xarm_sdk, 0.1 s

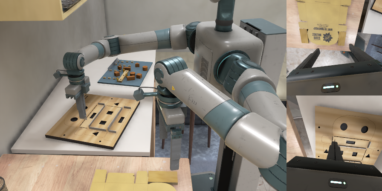R 643 -70 82, 0 0 -100, -45 -89 0, 1. L 355 366 207, 0 0 -100, 0 -100 0, 128. Base. Camera 516 980 761, -12 -86 -50, -99 16 -3
right.set_servo_cartesian([642.7, -70.3, 82.4, 179.9, 0.0, -26.6])
right.set_gripper_position(5)
left.set_servo_cartesian([354.9, 366.0, 206.5, 179.8, 0.0, 0.1])
left.set_gripper_position(850)
base.move(0.0, 0.0, 0.0)

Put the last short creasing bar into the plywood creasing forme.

right.set_servo_cartesian([647.9, -58.8, 62.4, 180.5, -0.3, -25.1])
right.set_gripper_position(0)
left.set_servo_cartesian([354.9, 365.8, 206.6, 179.7, 0.0, 0.1])
base.move(-0.1, 0.0, 0.0)
